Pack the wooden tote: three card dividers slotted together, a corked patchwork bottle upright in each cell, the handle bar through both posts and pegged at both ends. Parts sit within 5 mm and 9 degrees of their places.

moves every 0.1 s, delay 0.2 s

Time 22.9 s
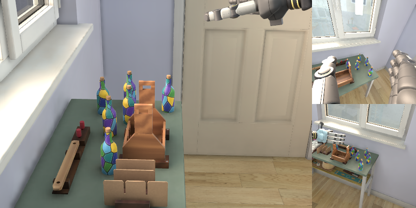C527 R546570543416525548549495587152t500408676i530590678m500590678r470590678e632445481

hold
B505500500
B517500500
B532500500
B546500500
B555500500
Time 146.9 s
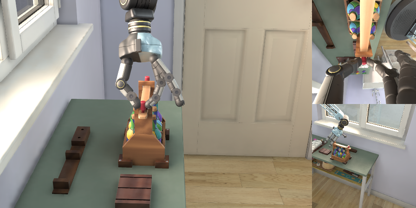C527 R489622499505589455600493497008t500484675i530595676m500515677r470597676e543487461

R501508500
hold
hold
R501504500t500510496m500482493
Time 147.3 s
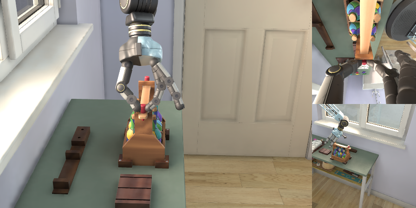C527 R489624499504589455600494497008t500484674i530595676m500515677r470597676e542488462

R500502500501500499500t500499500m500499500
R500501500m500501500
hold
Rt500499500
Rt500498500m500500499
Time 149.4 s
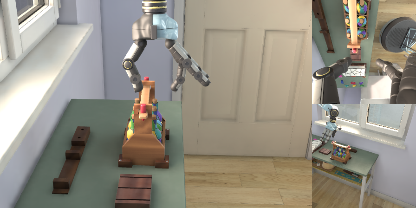C527 R499608498503599487600496496069t500453676i530623659m500545678r470622660e559472440

R516486500512500500500e523489479
R508493500e512496485
hold
hold
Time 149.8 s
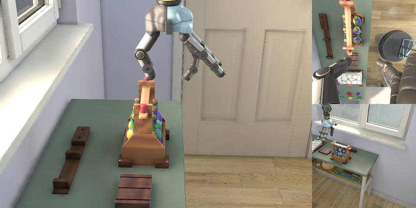C527 R507601498502600506600498496069t500453676i530623659m500545678r470625657e572463431

hold
hold
hold
hold
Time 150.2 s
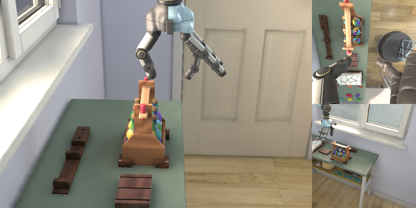C527 R507601498503600507600498496069t500453676i530622659m500545678r470625657e573463430

hold
hold
hold
hold
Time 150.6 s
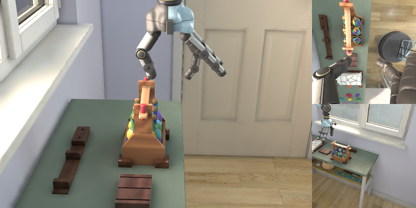C527 R507601498503600507600498496069t500453676i530622659m500545678r470625657e573463430

hold
hold
hold
hold
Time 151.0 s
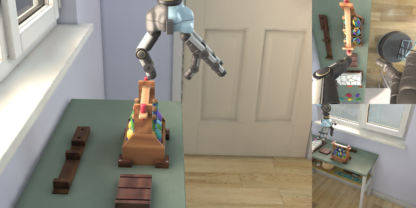C527 R507601498503600507600498496069t500453676i530622659m500545678r470625657e573463430

done
